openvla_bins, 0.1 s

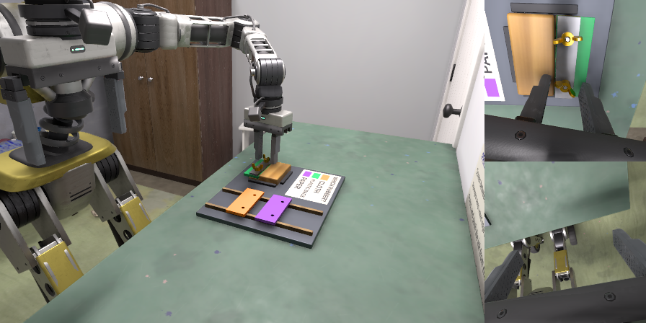R -201 -30 440, 0 91 41, -49 36 -80, 110. L 61 -13 886, 0 91 41, -79 -25 55, 35. Base. Camera 397, 0 -91 -41

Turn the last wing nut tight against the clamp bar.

128 128 128 128 128 128 255 128 128 128 128 91 112 82 128 128 128
